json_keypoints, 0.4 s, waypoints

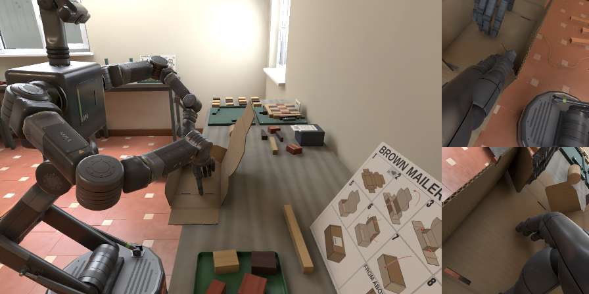R 469 -60 795, 8 2 -100, -4 100 2, 96, tips 17 -12 122, 21 106 124, 4 109 125, -13 107 121, -29 104 102. L 341 160 836, -63 -23 -74, -60 76 27, 29, tips 56 -104 74, 26 -144 97, 4 -153 102, -18 -144 97, -39 -122 85. Base. Camera 556 -932 1304, -2 92 -39, 100 1 -2
{"right": {"points": [459.0, -62.9, 914.2, 471.4, -118.0, 793.5, 466.5, -2.1, 795.8], "thumb": [16.7, -11.9, 122.4], "index": [21.1, 105.8, 124.2], "middle": [4.0, 108.6, 125.0], "ring": [-12.7, 106.6, 121.2], "little": [-28.5, 104.3, 102.3]}, "left": {"points": [416.5, 188.0, 925.1, 326.1, 178.8, 842.9, 355.4, 141.5, 829.6], "thumb": [55.6, -104.2, 74.0], "index": [26.2, -143.5, 96.6], "middle": [4.4, -153.4, 101.8], "ring": [-17.6, -144.5, 97.1], "little": [-39.4, -122.3, 85.4]}, "base": [0.0, 0.0, 0.000]}

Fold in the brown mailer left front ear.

{"right": {"points": [457.2, -64.0, 903.1, 468.1, -118.1, 783.4, 463.4, -9.3, 783.4], "thumb": [17.6, -7.9, 122.7], "index": [21.0, 105.8, 124.4], "middle": [6.0, 96.9, 126.9], "ring": [-12.6, 106.4, 121.2], "little": [-28.1, 104.7, 102.1]}, "left": {"points": [402.0, 175.4, 926.8, 309.6, 166.3, 846.8, 338.7, 129.5, 832.5], "thumb": [55.6, -104.3, 73.9], "index": [26.9, -143.4, 96.1], "middle": [3.7, -153.7, 101.9], "little": [-39.7, -122.4, 85.2]}, "base": [0.1, 0.1, 0.000]}
